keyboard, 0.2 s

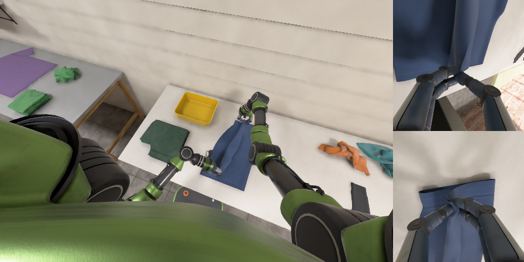R 356 800 512, 28 96 -10, 89 -30 -35, 0, tips 0 -15 143, 12 0 145, -12 1 145. L 118 781 152, 54 82 -19, 77 -57 -29, 0, tips 0 5 144, 12 -7 146, -12 -7 146. Base. Camera 1665, 0 88 48, 100 0 0

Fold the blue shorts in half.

R> a8 f9 w3 L> a14 f15 w5 j1
